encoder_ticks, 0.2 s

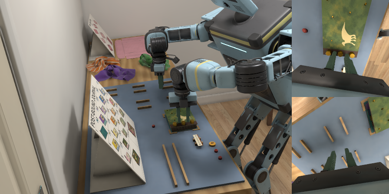R joints 106 53 -73 123 86 -99 101, 427 -226 104, 0 0 -100, 52 85 0, 29. L joints 125 23 -103 102 -88 78 -36, 478 64 63, 1 0 -100, -90 43 -1, 26. Torso joints 377. Base. Camera 1072 1084 763, -35 -83 -44, -90 43 -9
3251,2647,1214,3449,3029,920,3192,29,3470,2305,873,3210,1050,2938,1633,26,377,0,0,2048

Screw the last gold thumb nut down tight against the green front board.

3251,2647,1214,3449,3029,920,3192,29,3462,2303,868,3209,1040,2931,1633,26,377,0,0,2048
